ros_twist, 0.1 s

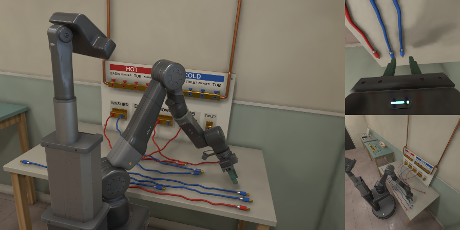R 365 -464 879, 1 -50 -87, 100 1 0, 36. Base. Camera -701 -380 1531, 92 19 -34, 23 -97 6

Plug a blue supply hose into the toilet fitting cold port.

twist: {linear: {x: 0.003, y: -0.024, z: -0.041}, angular: {x: 0.04, y: 0.02, z: -0.09}}
gripper: {position: 0.036}
cmd_vel: {linear: {x: 0.000, y: 0.000}, angular: {z: 0.00}}
